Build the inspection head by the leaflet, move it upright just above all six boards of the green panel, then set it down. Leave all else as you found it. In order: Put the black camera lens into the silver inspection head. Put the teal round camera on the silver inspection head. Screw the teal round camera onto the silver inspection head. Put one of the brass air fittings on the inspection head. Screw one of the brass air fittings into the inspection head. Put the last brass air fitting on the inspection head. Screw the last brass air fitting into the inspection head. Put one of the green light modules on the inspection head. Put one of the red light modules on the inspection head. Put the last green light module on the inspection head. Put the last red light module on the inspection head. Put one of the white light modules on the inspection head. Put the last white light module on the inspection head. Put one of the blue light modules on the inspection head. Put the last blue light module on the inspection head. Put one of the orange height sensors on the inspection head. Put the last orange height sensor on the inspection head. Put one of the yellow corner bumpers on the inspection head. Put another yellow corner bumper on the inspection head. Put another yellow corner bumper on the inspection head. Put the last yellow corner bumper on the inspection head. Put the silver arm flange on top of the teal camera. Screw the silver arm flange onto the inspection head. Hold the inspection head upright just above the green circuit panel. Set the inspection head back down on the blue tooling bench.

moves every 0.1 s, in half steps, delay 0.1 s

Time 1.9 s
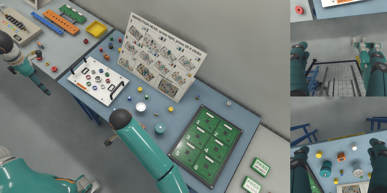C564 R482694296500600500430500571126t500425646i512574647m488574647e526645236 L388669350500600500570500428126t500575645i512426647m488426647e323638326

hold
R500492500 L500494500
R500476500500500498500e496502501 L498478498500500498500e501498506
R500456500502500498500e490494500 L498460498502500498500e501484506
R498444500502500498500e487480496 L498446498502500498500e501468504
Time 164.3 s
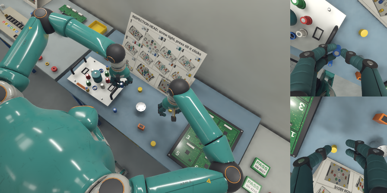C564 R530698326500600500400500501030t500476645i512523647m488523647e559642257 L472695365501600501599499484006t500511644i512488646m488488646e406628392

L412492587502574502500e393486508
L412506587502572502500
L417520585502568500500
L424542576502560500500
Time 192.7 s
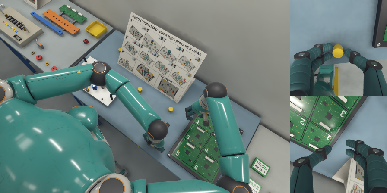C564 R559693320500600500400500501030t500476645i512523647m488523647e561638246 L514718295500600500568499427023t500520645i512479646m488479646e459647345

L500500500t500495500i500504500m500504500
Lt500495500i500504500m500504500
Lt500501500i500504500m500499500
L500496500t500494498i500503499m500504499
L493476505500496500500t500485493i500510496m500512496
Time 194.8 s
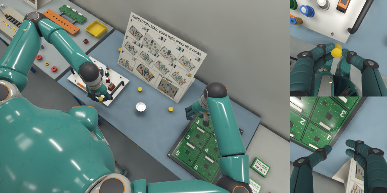C564 R559693320500600500400500501030t500476645i512523647m488523647e561638246 L448702347500600500598500479013t500514645i512484646m488483646e391634394

L406496573502476500500
L408496576502478502500
L408500576500480502500
R500500500 L411510572500482500500e386462442
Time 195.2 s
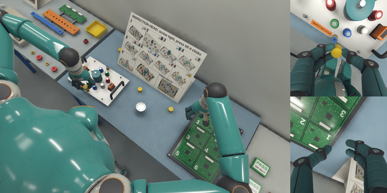C564 R559693320500600500400500501030t500476645i512523647m488523647e561638246 L427701364500600501600500497013t500514645i512484646m488483646e359629390

L418522567502484500500
L443532549502490500500
L467536527
L486524512
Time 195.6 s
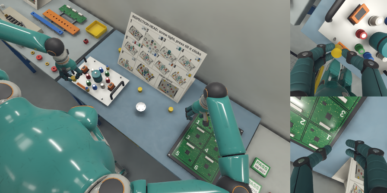C564 R559693320500600500400500501030t500476645i512523647m488523647e561638246 L410705377500600501600500509013t500514645i512484646m488483646e339623379

hold
hold
hold
L504502503
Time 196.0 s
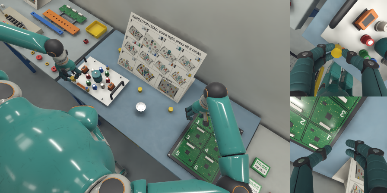C564 R559693320500600500400500501030t500476645i512523647m488523647e561638246 L408708379499600501600501509013t500514645i512484646m488483646e338623378

L505504507498500502500
L503506507
L502508502
L500510500
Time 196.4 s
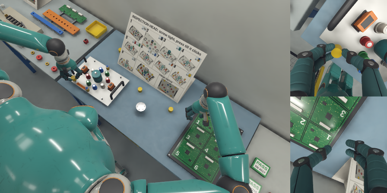C564 R559693320500600500400500501030t500476645i512523647m488523647e561638246 L408709380498600500600501509013t500514645i512484646m488483646e339624379

L500512500t500478489i500519492
L500512500
L500514500
L500516500
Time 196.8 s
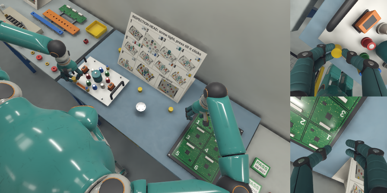C564 R559693320500600500400500501030t500476645i512523647m488523647e561638246 L408712380498600500600502509013t500514645i512484646m488483646e340625380

L502520500
L502518500
L500520500
L500522500t500477488i500518492m500519492
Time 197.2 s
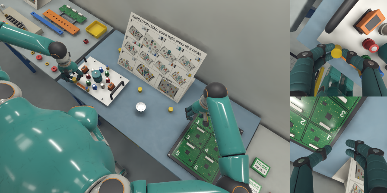C564 R559693320500600500400500501030t500476645i512523647m488523647e561638246 L408714380498600501600502509012t500513644i512484646m488483646e340627380

hold
hold
hold
L500508500t500483492i500514495m500515495
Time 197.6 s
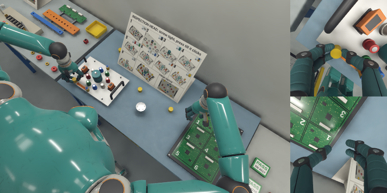C564 R559693320500600500400500501030t500476645i512523647m488523647e561638246 L408714380498600501600502509012t500512644i512483645m488482645e341627381

L500502500t500494498i500505499m500505499
L500500500t500501500i500499500m500499500
Lt500502500i500498500m500499500
L502498500t500503500i500498500m500498500
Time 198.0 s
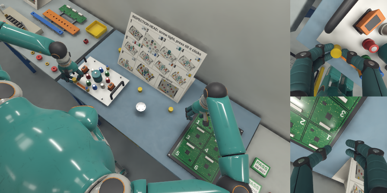C564 R559693320500600500400500501030t500476645i512523647m488523647e561638246 L408714380498600500600502509016t500514644i512482646m488480646e340627381

L502490500t500503500i500498500m500498500
L504468503500498500500i500498500
L510448510500496500500m500499500
L533444534500492500500t500503500
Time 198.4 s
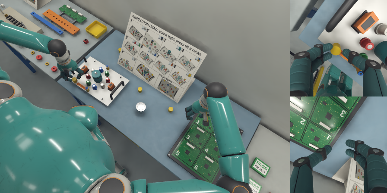C564 R559693320500600500400500501030t500476645i512523647m488523647e561638246 L409709381499600500600501510021t500517644i512479646m488478646e340626380

L559450559498486498500t500504501m500501500e542496525
L578466576498482498500t500505501i500499501m500501500e565506537
L585480583498478498500m500500501
L587490586498476498500
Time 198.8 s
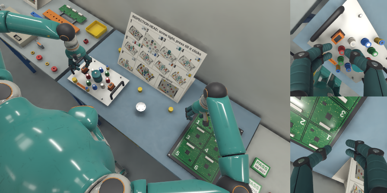C564 R559693320500600500400500501030t500476645i512523647m488523647e561638246 L423700394500600499598500521026t500521645i512478646m488478646e348625385

L587498586498474498500t500502500m500499500
L587500586498474498500
L589502586498474498500
L589508586498476498500
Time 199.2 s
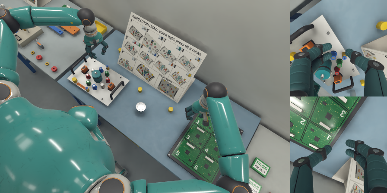C564 R559693320500600500400500501030t500476645i512523647m488523647e561638246 L442699413502600497592500540029t500524645i512478647m488477647e367630392

L587514586500478498500
L576524576500482498500
L566534566500486498500
L552542553502490498500
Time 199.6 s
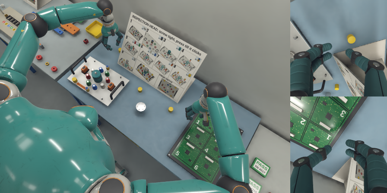C564 R559693320500600500400500501030t500476645i512523647m488523647e561638246 L459703430503600494585500553029t500524645i512478647m488477647e391637394

L533548534502494498500
L513542518
L503522507
hold
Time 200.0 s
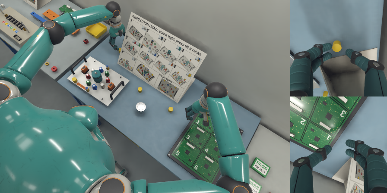C564 R559693320500600500400500501030t500476645i512523647m488523647e561638246 L465711436504600495583500556029t500524645i512478647m488477647e406643392

hold
hold
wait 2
L500500502
hold
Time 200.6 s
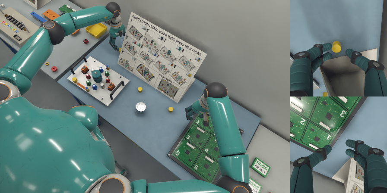C564 R559693320500600500400500501030t500476645i512523647m488523647e561638246 L465712436504600495583499556029t500524645i512478647m488477647e406643392

hold
L501504496
L499506492
L499510494
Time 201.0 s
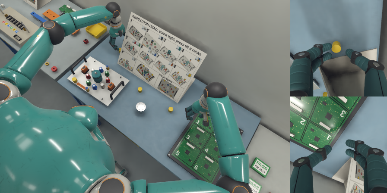C564 R559693320500600500400500501030t500476645i512523647m488523647e561638246 L465712436505600495583499556029t500524645i512478647m488477647e406643392

L498514498500498500500
L498520500
L500522500t500497500i500504500m500504500
L500520500t500496500i500505500m500505500
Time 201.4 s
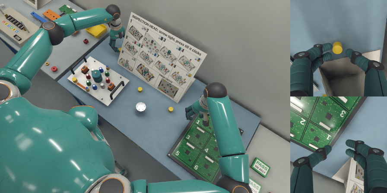C564 R559693320500600500400500501030t500476645i512523647m488523647e561638246 L465715435505600495582499557029t500524645i512478647m488477647e405645392

L500514498i500505500m500505500
Lt500496500i500505500m500505500
L500502500t500496500i500505500m500505500
Lt500496500i500505500m500505500
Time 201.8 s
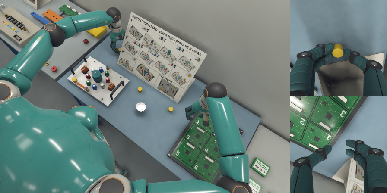C564 R559693320500600500400500501030t500476645i512523647m488523647e561638246 L465718435505600495582499557019t500520645i512483647m488483647e405646391

L500502500t500497499i500503499m500503499
Lt500487495i500510496m500510496
Lt500479490i500517493m500516493
L498498500t500476488i500518492m500518492
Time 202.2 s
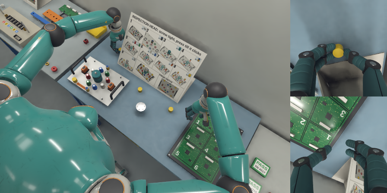C564 R559693320500600500400500501030t500476645i512523647m488523647e561638246 L465718435505600495582499557015t500517645i512486646m488485646e406646391

L489486492500498500500i500519492m500519492
L474474483502494500500
L446468469500486502500
L423472454498478502500e390462514
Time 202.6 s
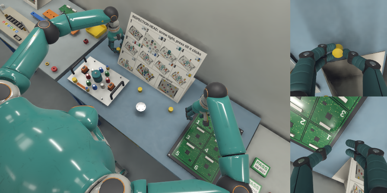C564 R559693320500600500400500501030t500476645i512523647m488523647e561638246 L461714433504600497580498560013t500516644i512486646m488486646e400644393

L410474446500470502500
L408476444498468502500
L410480444498472500500
L417486449498478500500
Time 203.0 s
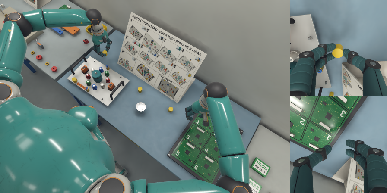C564 R559693320500600500400500501030t500476645i512523647m488523647e561638246 L442709421504600498566499575013t500516644i512486646m488486646e375636394

L436498461498486502500
L458508475
L480510486
hold
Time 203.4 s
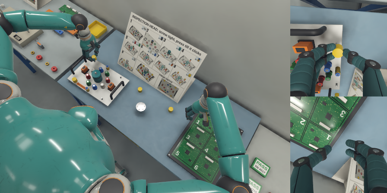C564 R559693320500600500400500501030t500476645i512523647m488523647e561638246 L430709413504600498559499581013t500516644i512486646m488486646e360632391

hold
hold
L500504502495500503500
L498510502493500505500
L500512502
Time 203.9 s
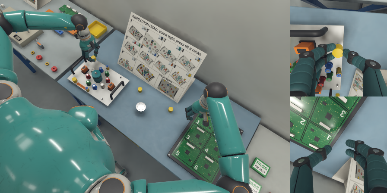C564 R559693320500600500400500501030t500476645i512523647m488523647e561638246 L430709413503600496559501581013t500516644i512486646m488486646e360633391

L500510502
L500512500
L498514500
L500518500
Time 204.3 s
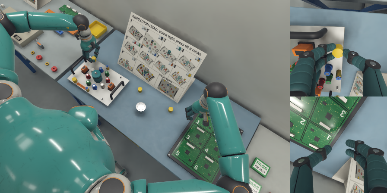C564 R559693320500600500400500501030t500476645i512523647m488523647e561638246 L430711413502600494559504581013t500516644i512486646m488486646e361634391

L500518500
L500518500
L500522500
hold
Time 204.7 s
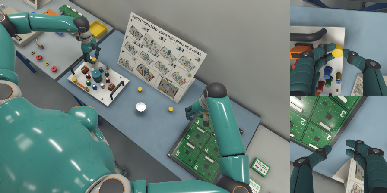C564 R559693320500600500400500501030t500476645i512523647m488523647e561638246 L430714413502600495559503581012t500516644i512486646m488485646e361635391

L498520502
hold
hold
L500508502t500484493i500515494m500515494
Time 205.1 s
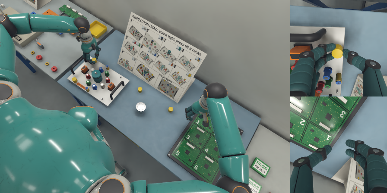C564 R559693320500600500400500501030t500476645i512523647m488523647e561638246 L430714413502600494559503581012t500515643i512486646m488485646e362636391

L500500502t500494498i500505498m500505498
L500500502t500501500i500499500m500499500
L500500502500500498500t500502500i500499500m500499500
L500496502t500503500i500498500m500498500
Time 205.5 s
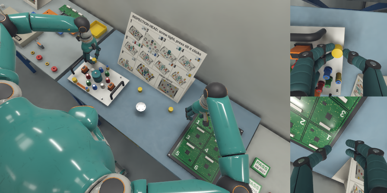C564 R559693320500600500400500501030t500476645i512523647m488523647e561638246 L430714413502600494559504581016t500517644i512484647m488483646e362635391

L500490500t500500499i500501500m500501500
L506470499500502500500t500505500i500494500m500495500
L517450495500506500500t500507501i500490499m500491499
L552450480502514500500t500507502i500490500m500492500
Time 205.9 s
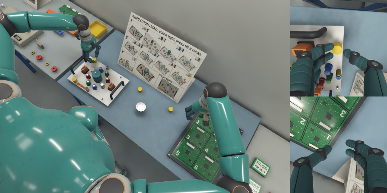C564 R559693320500600500400500501030t500476645i512523647m488523647e561638246 L431709413503600494560503580023t500520644i512480647m488480647e361634391

L589462468502522500500t500505501i500495500m500496500e568492516
L610476460502530500500t500503501i500499500e592498518
L615488457504534501500
L612494448504538499500
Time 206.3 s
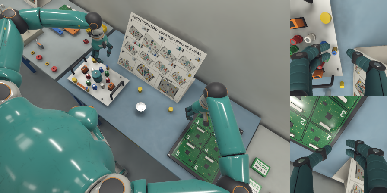C564 R559693320500600500400500501030t500476645i512523647m488523647e561638246 L450702406501600495574502568035t500526645i512473647m488474646e374632394

L609492441502540498500
L603494432502540498500
L598496423504540499500
L591496416504538501500
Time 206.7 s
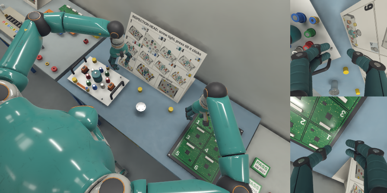C564 R559693320500600500400500501030t500476645i512523647m488523647e561638246 L474701393501600497590500543036t500527645i512474646m488474646e396634394

L586502413504536501500
L577520418502530500500
L567540426500524500500
L543550452500514498500
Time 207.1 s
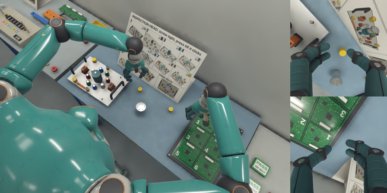C564 R559693320500600500400500501030t500476645i512523647m488523647e561638246 L492703375499600499598501519036t500527645i512474646m488474646e417636388

L520550477500508498500
L505532493
hold
hold
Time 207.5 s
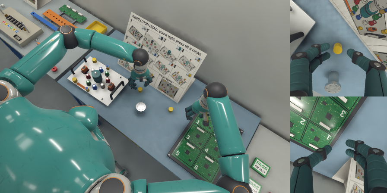C564 R559693320500600500400500501030t500476645i512523647m488523647e561638246 L496711370500600499599500513036t500527645i512474646m488474646e424642385

hold
L501510494
L502520490502500500500
L501524492
L501522496t500496500i500504500m500504500
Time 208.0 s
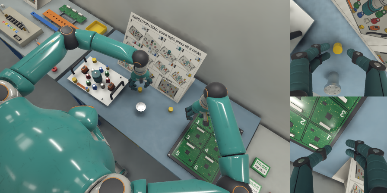C564 R559693320500600500400500501030t500476645i512523647m488523647e561638246 L496713369500600500599500513036t500527645i512474646m488474646e425643384

L500518498t500495500i500505500
L500514500t500495500i500505500m500504500
L500508500t500495500i500505500m500504500
L500504500t500495500i500505500m500504500
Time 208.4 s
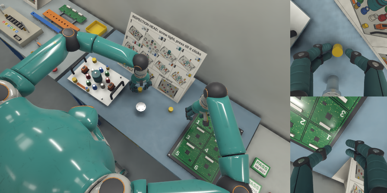C564 R559693320500600500400500501030t500476645i512523647m488523647e561638246 L497717368500600500599500513027t500522645i512478646m488478646e425645384

Lt500495500i500505500m500504500
Lt500495500i500505500m500504500
Lt500495500i500505500m500504500
Lt500499500i500501500m500501500
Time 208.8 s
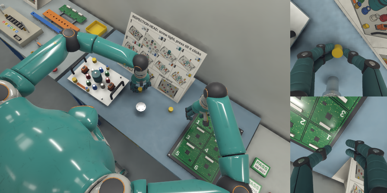C564 R559693320500600500400500501030t500476645i512523647m488523647e561638246 L497718368500600500599500513017t500517646i512484647m488482647e425645384

L500496500t500490496i500507497m500507498
L498474502t500481491i500514494m500514495
L497448508t500475487i500519492m500519492
L487434528t500477488m500519492
L476438549t500477488i500519492m500520491
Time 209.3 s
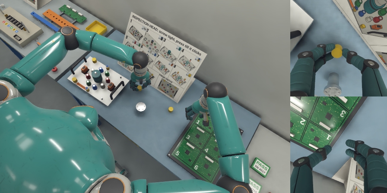C564 R559693320500600500400500501030t500476645i512523647m488523647e561638246 L496712369500600500599500513013t500514645i512485646m488483647e424642385

L454464567500500502500
L434492576502500502500
L411508556e414490530
L400514528e406490527
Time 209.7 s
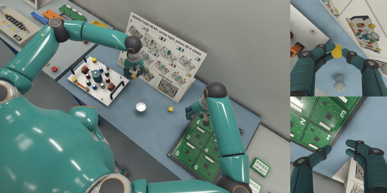C564 R559693320500600500400500501030t500476645i512523647m488523647e561638246 L487704382499600501599500513013t500514645i512485646m488483646e413637390

L419520509
L451528502
L480520501
L494506501
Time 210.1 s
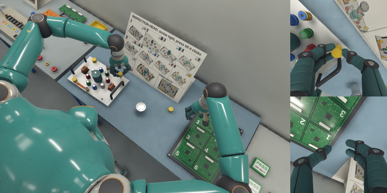C564 R559693320500600500400500501030t500476645i512523647m488523647e561638246 L470708386500600501599500513013t500514645i512485646m488483646e397636394

hold
L500500500
L502502500500500502500
L506506501499500506500
